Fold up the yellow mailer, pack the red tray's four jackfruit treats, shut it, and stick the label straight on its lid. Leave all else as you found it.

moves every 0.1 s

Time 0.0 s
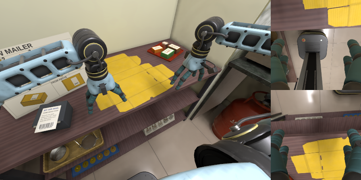C548 R563590346500600500410500457112t519434631i519566631m481566631r481434631e613531288 L476588314500600500590500543112t519566631i519434631m481434631r481566631e416543267

R500499498 L500499499
R500497498 L500497499
R500490498e500491501 L500490498e501491500
R500480499e500482501 L499481498e500482500
R500471499e500473501 L499471498e500473500
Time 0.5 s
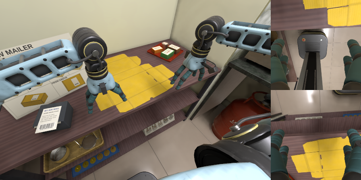C548 R563590346500600499410500457112t519434631i519566631m481566631r481434631e613531288 L476587314500600500590500543112t519566631i519434631m481434631r481566631e416543267

R499466498e499470501 L499466498e501469500
R499466498e499470501 L500466499e501469500
R500469498e499471501 L500470499e501471501
R500476499e500474501 L500477499e500474501
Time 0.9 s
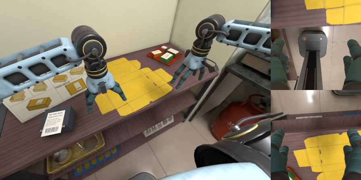C548 R563588346500600499410500457112t519434631i519566631m481566631r481434631e613531288 L476586314500600500590500543112t519566631i519434631m481434631r481566631e416542267

hold
hold
hold
L499498499
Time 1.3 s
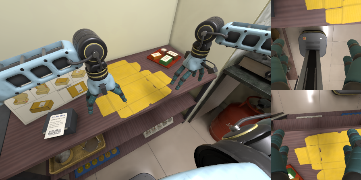C548 R563590346500600499410500457112t519434631i519566631m481566631r481434631e613531288 L476588314500600500590500543112t519566631i519434631m481434631r481566631e416543267

hold
hold
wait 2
R500499498500501501500
R500500499500503504500
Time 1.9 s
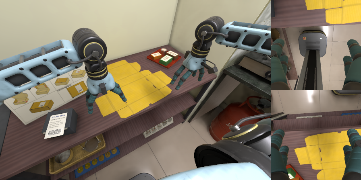C548 R563590346500600499409500457112t519434631i519566631m481566631r481434631e613531288 L476588314500600500590500543112t519566631i519434631m481434631r481566631e416543267

R499501499499505507500e505513499
R497502500498507510500e507520499
R494503500497508512500e508527500
R489504500496509514500e506531503
